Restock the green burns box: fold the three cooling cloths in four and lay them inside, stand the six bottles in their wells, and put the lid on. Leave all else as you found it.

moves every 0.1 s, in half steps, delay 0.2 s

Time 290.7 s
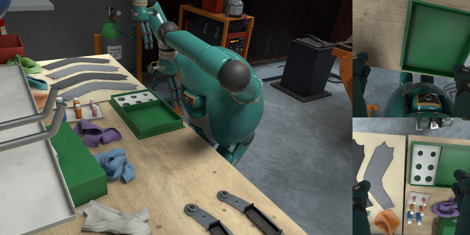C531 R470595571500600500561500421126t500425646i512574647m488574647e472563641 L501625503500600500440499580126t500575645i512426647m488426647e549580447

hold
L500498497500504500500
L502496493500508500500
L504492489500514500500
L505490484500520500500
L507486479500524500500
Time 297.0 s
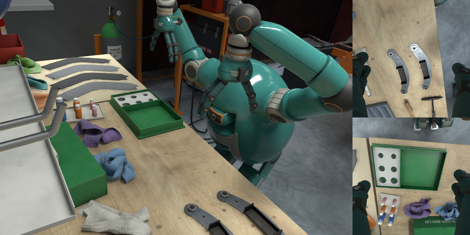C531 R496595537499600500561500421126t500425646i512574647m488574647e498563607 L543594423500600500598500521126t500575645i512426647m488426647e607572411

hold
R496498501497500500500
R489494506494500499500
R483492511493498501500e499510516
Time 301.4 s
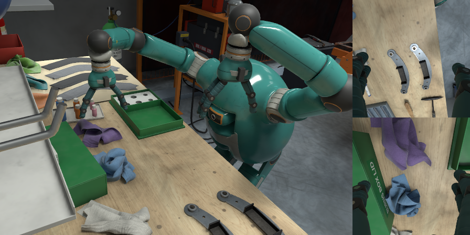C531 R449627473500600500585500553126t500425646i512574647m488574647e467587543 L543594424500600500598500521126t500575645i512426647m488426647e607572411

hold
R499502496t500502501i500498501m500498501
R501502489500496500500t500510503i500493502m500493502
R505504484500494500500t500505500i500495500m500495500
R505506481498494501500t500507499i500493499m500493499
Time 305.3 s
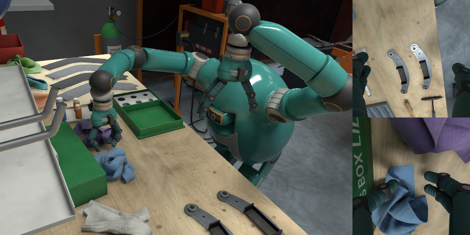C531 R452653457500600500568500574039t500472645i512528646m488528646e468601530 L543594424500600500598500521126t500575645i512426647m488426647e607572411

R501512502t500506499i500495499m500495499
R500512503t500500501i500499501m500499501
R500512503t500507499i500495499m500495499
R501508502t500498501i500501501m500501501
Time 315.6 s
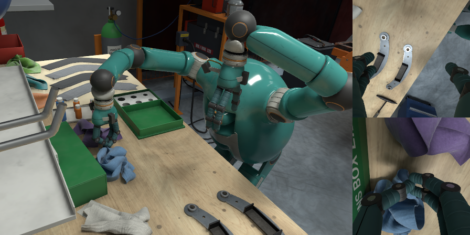C531 R452652459500600500567500574000t500497642i512505644m488504644e467600532 L541598423500600500556500583112t500564646i512435647m488435647e608571412

R502488503 L496508498499466498500t500497500i500504500m500504500
R504488505500502500500 L496510498499466498500t500494501i500505501m500505501
R504488505500504500500 L493510498500466500500t500482501i500514502m500514502
R505488504 L492510499500466500500t500499500i500504500m500504500
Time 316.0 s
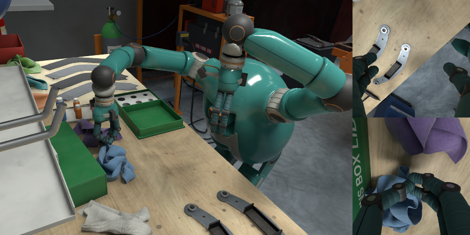C531 R453649459500600500568500573000t500497642i512505644m488504644e467599533 L540600422501600500529500596102t500559646i512440647m488440647e607572411

R506488505500502500500 L492510499498466501500t500502499i500502499m500502499
R506488508500504500500 L493510501498466501500t500506499i500500499m500500499
R508490507 L491510502500466500500t500500499
R508490507500502500500 L488512501500466500500t500496500i500504500m500504500
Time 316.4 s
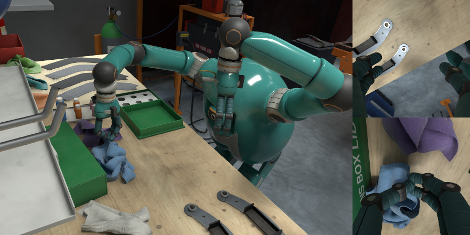C531 R454647460500600500569500572000t500497642i512505644m488504644e467597534 L538602422500600500506500600093t500556646i512446647m488446647e606572411

R509490508500504500500 L488512501500464500500t500495500i500503500m500503500
R510488510502504499500 L490512503500466500500t500485500i500511500m500511500
R510488510502504499500 L488512501500466500500t500497500i500503500m500503500
R510490510 L487514503498466501500t500499500i500504500m500504500
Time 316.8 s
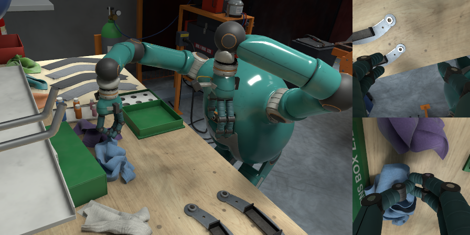C531 R456644462500600500571500570000t500497642i512505644m488504644e466596536 L536604422500600500480500598086t500552646i512449647m488449647e605572411

R511490511500502500500 L487514503498466501500t500503500
R514488512500504500500 L485514504500466500500t500500499i500503500m500503500
R514488512500504500500 L484514502500464500500t500497500
R514490512 L484516502500466500500t500496500i500504500m500504500
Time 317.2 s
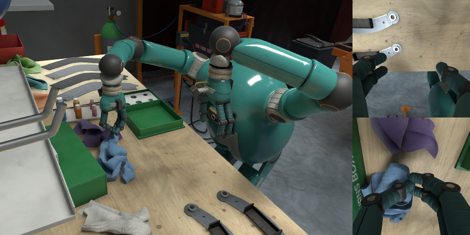C531 R458642465500600500573500569000t500497642i512505644m488503644e466594538 L533607423500600500455500589078t500549646i512454647m488454647e604572411

R513490513500504500500 L484516505500466500500t500496500
R515490513 L484516505500466500500t500497500i500504500m500504500
R517490515502504499500 L482516503498466501500t500497500
R517490515 L481516505498466501500t500496500i500505500m500505500
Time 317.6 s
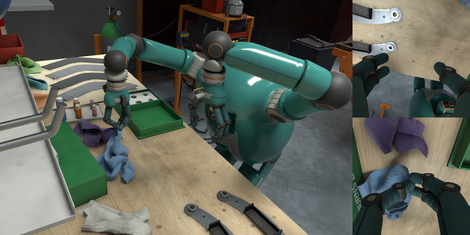C531 R462639468500600500575500567000t500497642i512505644m488503644e465592542 L529611424501600500431500572069t500544646i512458647m488458647e600571412

R515490513500502500500 L481516505500466500500t500496500
R518490514500504500500 L481518505501466502500t500495500i500505500m500505500e482508496
R519490515 L479518506501466502500t500495500e482508496
R518490517499502498500 L479518506500464500500t500493499i500505499m500505499
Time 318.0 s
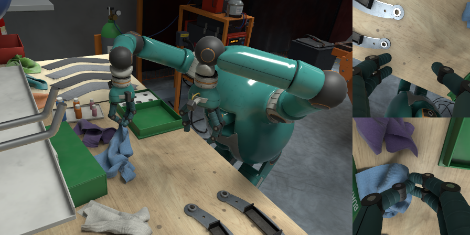C531 R465637471499600500576500565000t500497642i512505644m488503644e464591544 L526614425500600500416500554062t500541646i512462647m488462647e598571412

R518490517499504498500 L479518506498464501500t500481496i500515497m500515497
R519490518502504499500 L479520506498466501500t500495500i500505500m500505500
R521492517 L479520506500466500500t500492499i500507499m500507499
R521492517500502500500 L478520507500466500500t500504502i500498501m500498501
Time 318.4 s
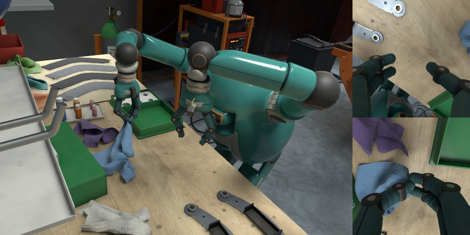C531 R469635474500600500578500563000t500497642i512505644m488503644e464589548 L521618426500600500405500530040t500528644i512471646m488471646e594572412

R518492517500504500500 L478518507500470500500t500502501
R517492515 L481516505500472500500t500502501i500499501m500499501
R514494512502502499500 L485512504500478500500
R509496508 L490508503500486500500
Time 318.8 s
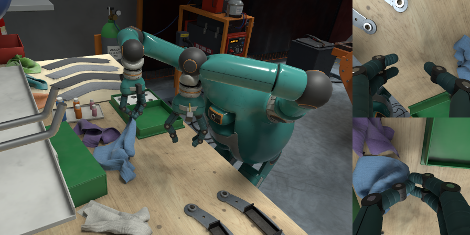C531 R473633478500600500579500561000t500497642i512505644m488503644e464588551 L516623427500600500400500506040t500529645i512472646m488472646e589572413

R505498504 L496506501500492500500
hold
R500500500 L500500500
hold
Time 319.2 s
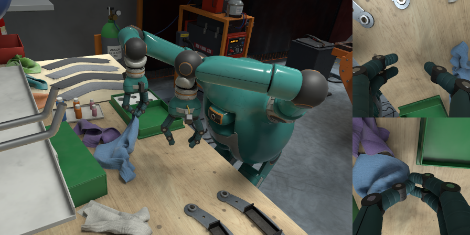C531 R475633480500600501579500561000t500497642i512505644m488503644e464587552 L514624428501600500400501496040t500529645i512472647m488472647e587572414

hold
R498498501 L494504505498496501500i500501500m500501500
R498494504 L483508511498490501500t500499500
R496490505 L473512514500484500500
R495488506498502501500 L465516517500478500500e468494517
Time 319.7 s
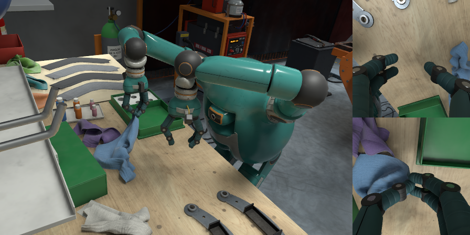C531 R475632480500600501579499561000t500497642i512505644m488503644e464587552 L514625428500600500400500495040t500529645i512472647m488472647e587572414

R493486508 L459518522500476500500t500496499i500504499m500504499e462494522
R495486509 L454518526501474502500t500499500i500501500m500501500e457498523
R493484508 L454520526500472503500t500495499i500504499m500504499
R493484508 L452520527498472501500t500501500i500499500m500499500
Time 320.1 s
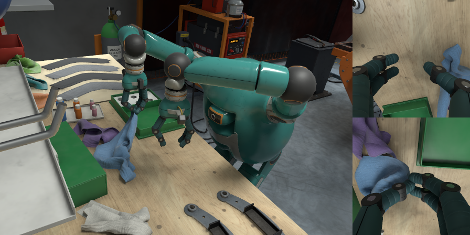C531 R474630481499600500580500560000t500497642i512505644m488503644e464586554 L506628432500600500402500480038t500528645i512473647m488473647e579571417

R495484509 L452522527500472500500t500496499i500503499m500503499
R495484509 L453522524500472500500t500500501i500501501m500501501
R493484508 L453522524498472501500t500496500i500503500m500503500
R493486508e503490510 L456520524500472503500t500500501i500501501m500501501
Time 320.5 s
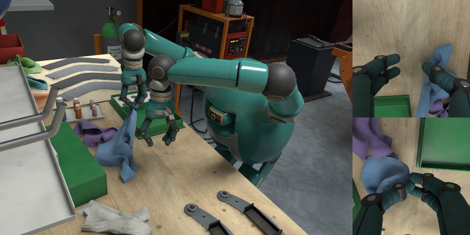C531 R473627483500600500580500560000t500497642i512505644m488503644e464585555 L496632437500600500409500459034t500525645i512475646m488475646e569572423

R493486508 L458518525501474502500
R495486506 L463516521500476500500
R496492505 L471514515498482501500
R498494504 L479508512500488503500
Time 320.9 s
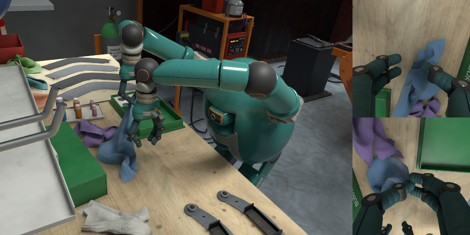C531 R471623485499600500580500560000t500497642i512505644m488503644e464583557 L486637442500600500419500441030t500524645i512477647m488477647e559574429

L489504506
L497502502500498500500
L500500500
hold
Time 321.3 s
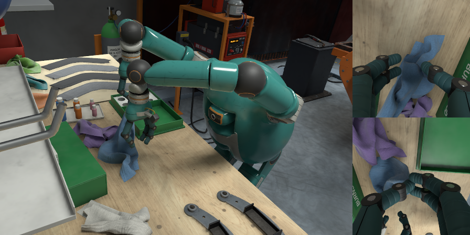C531 R471622486500600500580500560000t500497642i512505644m488503644e464583558 L481639445499600500426499433030t500524646i512477647m488477647e555576432

hold
R500500500
hold
R499494498497500500500 L506498495501502502500
R500486497496500501500 L514496489504502502500
R501476494494500505500 L522492480506500505500t500501500i500499500m500499500
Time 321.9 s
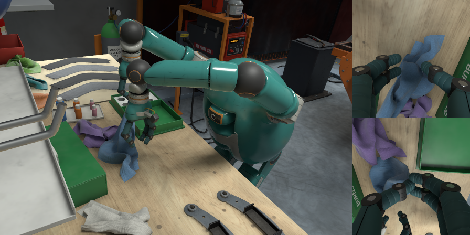C531 R471622486500600500580500560000t500497642i512505644m488503644e464583558 L481639445499600500426499433030t500524646i512477647m488477647e555576431

R501466492491500507500 L530490474511502507500i500500499m500500499
R503458490488500507500 L538486468512502509500t500502500i500498500m500498500
R501454489488500507500 L543484467513502510500t500501500i500499500m500499500
R503452488488500507500 L543482467514504512500t500502500i500497500m500497500
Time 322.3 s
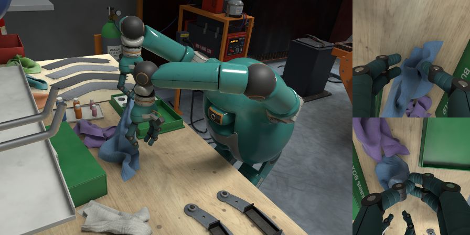C531 R471616484496600494580507560000t500497641i512505644m488503644e466580559 L487637440495600506425500434031t500525646i512477646m488477646e565575423

R505452486487500510500t500524484 L543484467515504509500t500501500i500499500m500499500e565500463
R506452488487500510500 L541484468515502509500t500503500i500498500m500498500
R506452488486500508500 L539482472515502509500t500501500i500499500m500499500
R506452488486500508500m500481489 L537484476515502509500t500502500i500497500m500497500
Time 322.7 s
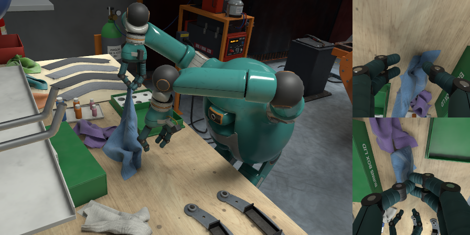C531 R471607482491598485579516559000t500497641i512505644m488503644e467577559 L495634434488598515424500435035t500526646i512475647m488475647e576575416

R509452488486500508500 L532484480516504511500t500501500i500499500m500499500
R510454487486500508500 L532484483516504511500t500502500i500498500m500498500
R510454487486500511500e515478506 L531484484517502512500t500501500
R511452489484500512500 L529484485518500514500t500502500i500498500m500498500
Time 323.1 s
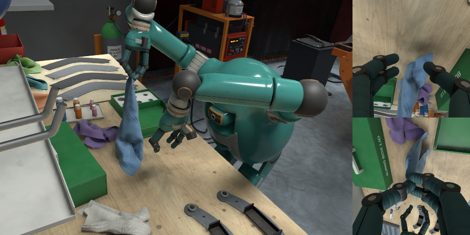C531 R473596479485596475578527557000t500498641i512505644m488504644e470573559 L503630429480595526422501437038t500528646i512473647m488473647e589577410

R513452487483500511500 L530482487518500514500t500501500i500499500m500499500
R513454487485500509500 L529482488517502512500t500502500i500498500m500498500
R513454487485500509500 L526484488517502512500t500501500i500499500m500499500
R515452486483500511500 L527484489518500514500t500502500i500498500m500498500
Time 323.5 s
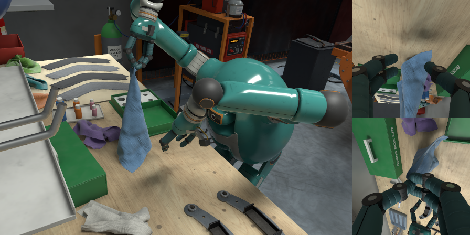C531 R475585476477591464575540553000t500498641i512505644m488504644e473569561 L509626426471588538422501438041t500530646i512471647m488471647e600581406

R516454485483500511500 L527482489518500514500t500501500i500499500m500499500
R516454485484500512500 L527484492518502514500t500502500i500498500m500498500
R518454484485500509500i500479488 L525484493518502514500t500501500i500499500m500499500
R518454484485502509500m500480489 L524482494518500514500t500502500i500498500m500498500
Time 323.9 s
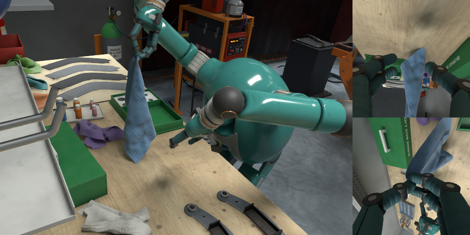C531 R478575473471583453572551547000t500498641i512505644m488504644e475566561 L515622424463579549421501438044t500531646i512470647m488470647e610586404

R518454484483500511500 L522482496518500514500t500501500i500499500m500499500
R519456485483500511500 L519484498515502513500t500502500i500498500m500498500
R519462488487500510500t500524483e509494488 L516486501514502512500t500501500i500499500
R514468489489500509500e503500485 L512488503512502509500m500499500
